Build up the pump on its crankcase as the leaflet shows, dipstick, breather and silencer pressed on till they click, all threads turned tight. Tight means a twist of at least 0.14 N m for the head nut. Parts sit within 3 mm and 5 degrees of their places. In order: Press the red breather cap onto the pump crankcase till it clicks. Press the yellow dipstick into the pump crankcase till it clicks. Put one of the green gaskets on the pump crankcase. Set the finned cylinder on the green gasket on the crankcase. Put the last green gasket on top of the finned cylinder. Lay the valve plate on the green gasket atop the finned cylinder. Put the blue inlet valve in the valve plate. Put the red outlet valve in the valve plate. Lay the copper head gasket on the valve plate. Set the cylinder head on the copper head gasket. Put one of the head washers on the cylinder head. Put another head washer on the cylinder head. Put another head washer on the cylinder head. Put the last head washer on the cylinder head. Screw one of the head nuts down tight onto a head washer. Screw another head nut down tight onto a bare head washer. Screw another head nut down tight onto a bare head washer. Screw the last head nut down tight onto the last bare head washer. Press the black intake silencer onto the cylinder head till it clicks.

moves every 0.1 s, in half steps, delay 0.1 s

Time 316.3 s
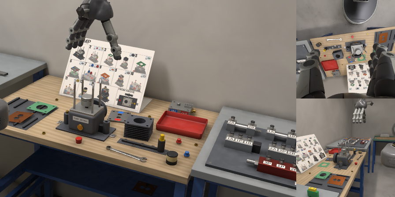C523 R465602598500600500414500552152t500408676i530590678m500590678r470590678e379517552

hold
Ri500503499r500503499
Ri500513494r500513494
Ri500520490r500520490
Ri500527483r500527483
Ri500521485r500521485
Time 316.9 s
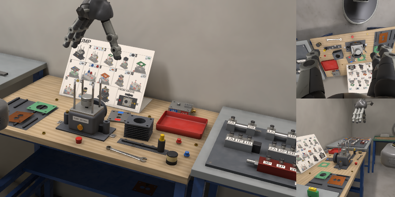C523 R465602598500600500414500552152t500407676i530611668m500590678r470611668e379517552

Ri500513490r500513490
Ri500507494r500507494
hold
Rt500501500i500501499m500499500r500501499
R498510502t500509500m500491500
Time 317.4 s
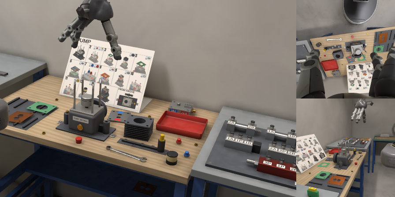C523 R465602598500600500414500552152t500407676i530624657m500590678r470624657e379517552

R496524502502498500500t500512500m500488500
R493550507504496498500t500511499m500489499
R487576511504494496500t500509499m500490499
R481598514506494495500t500507500m500489500
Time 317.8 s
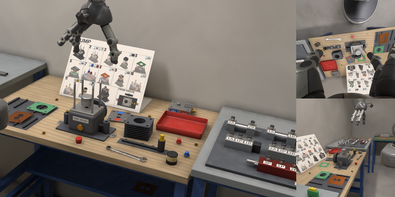C523 R464610599501600502413500550133t500420676i530625657m500576678r470625657e379517552

R479614516508492495500t500507500m500488500
R479620516510492495500t500507500m500488500
R480620518510492495500t500507500m500488500
R480620518508492495500t500508500m500488500
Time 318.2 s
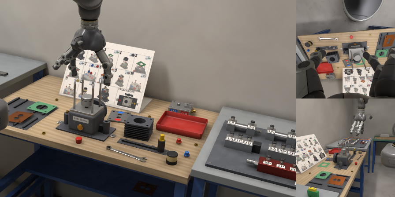C523 R460635603503600507411500545110t500428676i530625657m500562678r470625657e384518556

R480620518508492495500t500508499m500488500
R480620518510492497500t500509499m500488496
R479620516510490497500t500509500m500488491
R481614516510492495500t500510500m500487484
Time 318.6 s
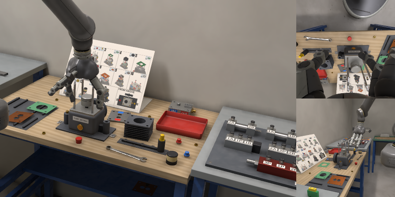C523 R455662607505599512408499539085t500437676i530625657m500546676r470625657e396522565

R481604516510492495500t500510500m500488486
R485582509508494495500t500510500m500490492
R491554507t500511493m500497497
R494528505504498500500t500512488m500497499
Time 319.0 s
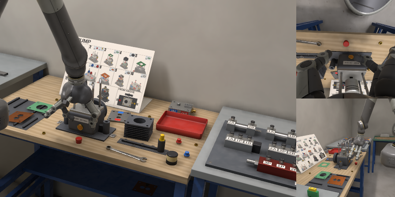C523 R452682610507598518406500535059t500449676i530625657m500531660r470625657e410528571

R498510502502498500500t500512485m500498500
Rt500512488
Rt500509493m500500501
Rt500503502i500497503m500489496r500497503
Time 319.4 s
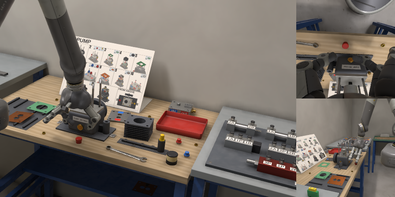C523 R451685610507598519406500534040t500465659i530625657m500529660r470625657e412528570

Rt500495503i500500499m500499500r500500499
Rt500499499
Ri500501499r500501499
Rt500503498
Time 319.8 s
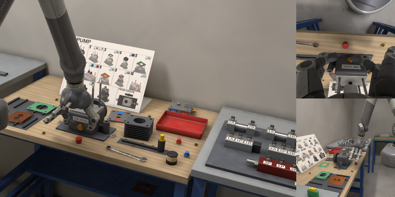C523 R451684610507598519406500534038t500465659i530621660m500527660r470621660e412528570

Rt500503499m500501500
Rt500503500i500504496m500501500r500504496
Ri500503497r500503497
Ri500503497r500503497
R500506500
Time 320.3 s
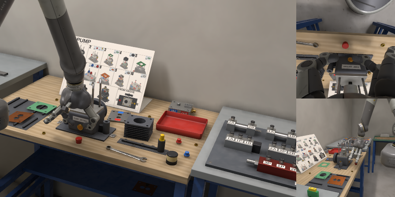C523 R452684610507598519406500534036t500469658i530622659m500528660r470622659e412528570

R498516500i500504496
R498530500
R500544498
R500548500
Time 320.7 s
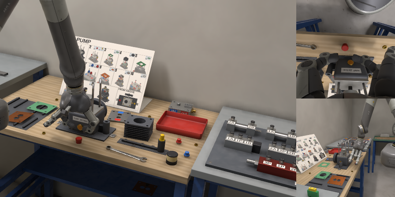C523 R451691610507598518406500534036t500469658i530622659m500528660r470622659e418532572

R500544500
R500532500
R500518500
hold
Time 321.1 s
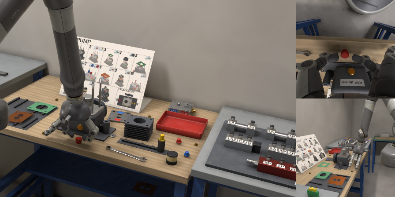C523 R451698610507598519406500534036t500469658i530622659m500528660r470622659e425537573

R500502500
hold
R500500500
Rt500501500i500502498m500499500r500503498
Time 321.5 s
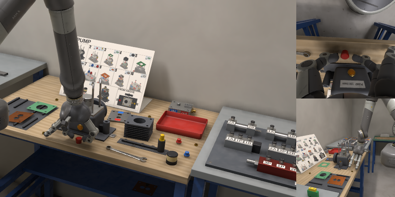C523 R451698610507598519406500534036t500469658i530622659m500528660r470622659e426537573

Rt500505500m500495500
hold
Rt500504500i500503497m500495500
Rt500503500m500495500
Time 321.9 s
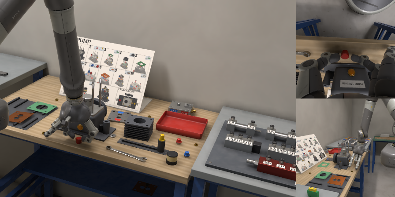C523 R451698610507598519406500534027t500473658i530621660m500524660r470624657e426537573

Rt500503500m500495500
Rt500503500m500495500
Rt500504500m500495500
Rt500504499m500495500
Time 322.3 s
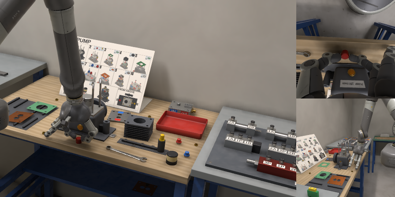C523 R451698610507598519406500534019t500476659i530620661m500518660r470625657e426537573

Rt500501498m500497498
Rt500502498i500502498m500495497r500496504
Rt500503498i500500499m500494497r500494505
Rt500504498i500499500r500493506
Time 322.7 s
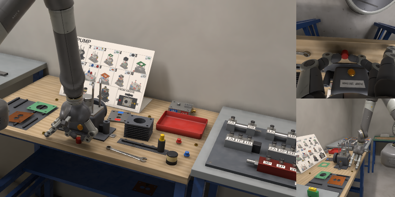C523 R451698610507598519406500534018t500476658i530618662m500517660r470622660e426537573

Rt500505498i500499500m500493497r500495504
Ri500501499m500492497r500494505
Rt500506497i500502498m500491496r500494504
R500498500i500502498
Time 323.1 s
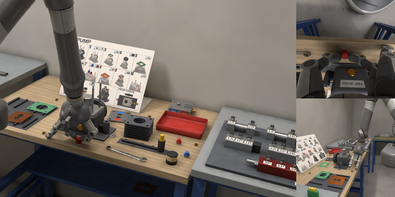C523 R451698610507598519406500534018t500476658i530612667m500517660r470614666e426537573

R500494500t500507497i500502499m500490495r500497502
R500478500i500503498m500489495r500494504
R500456500t500508496i500502498m500488494r500493504
R498428500500502500500
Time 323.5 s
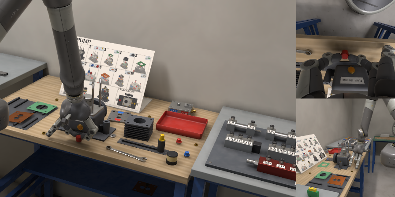C523 R451693610507598519406500534017t500476658i530613667m500517660r470607670e421533572

R496404504500506500500t500509495i500498501m500487493r500495503
R495388511500512500500i500493504m500486493r500494503
R493380515500518500500t500510495i500492505m500485492r500494503
R492380521500524502500i500492505r500494503
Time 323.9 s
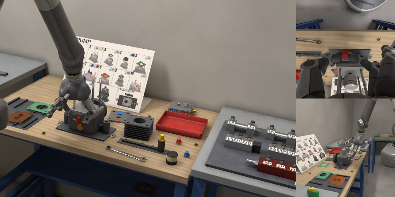C523 R450670612509598519409500542017t500476658i530607670m500517660r470600674e397522566

R488382527498532502500i500492504r500496502
R485396534498542500500
R482412542498550500500i500495502r500498501
R480426546500554502500i500495502r500498501
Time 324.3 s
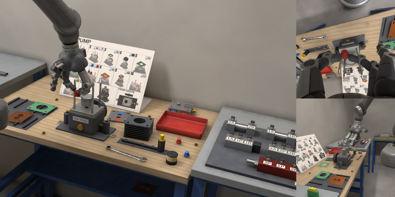C523 R447647619514598515426500567017t500476659i530598674m500517660r470596676e380518556

R480442548500556500500
R478456548500558500500
R477468552500560502500
R477484554500562502500
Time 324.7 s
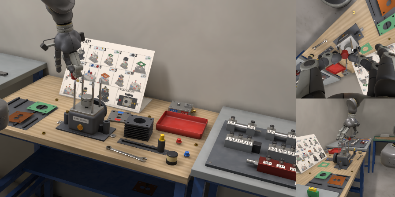C523 R442636629518598508462500593017t500476659i530595676m500517660r470595676e378518556

R477498552500562500500
R477520552500564500500
R477550554500564500500
R480578548500556500500
